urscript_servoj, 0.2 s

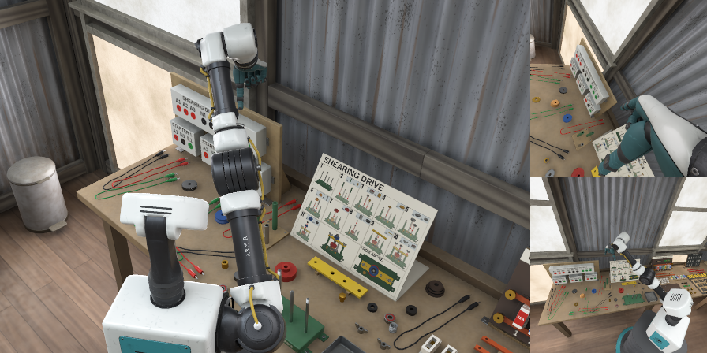R joints 128 -17 12 -1 -100 17, 608 -42 576, 0 0 -100, 100 0 0, 72, tips 15 -12 123, 15 105 124, 6 43 74, -10 40 66, -21 39 60. Torso joints 317. Base. Camera -679 -311 1271, 80 13 -59, 16 -99 0
servoj([2.2339, -0.3002, 0.2040, -0.0116, -1.7377, 0.2991])
rq_move(64)
set_thumb([0.015, -0.012, 0.123])
set_index([0.015, 0.105, 0.124])
set_middle([0.006, 0.043, 0.074])
set_ring([-0.010, 0.040, 0.066])
set_little([-0.021, 0.039, 0.060])
set_torso([0.317])
set_base([0.000, 0.000, 0.0000])

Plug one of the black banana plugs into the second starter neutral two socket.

servoj([2.2339, -0.3000, 0.2050, -0.0117, -1.7385, 0.2990])
rq_move(65)
set_index([0.016, 0.106, 0.124])
set_ring([-0.010, 0.041, 0.067])
set_little([-0.021, 0.039, 0.059])
set_base([0.000, 0.000, 0.0008])
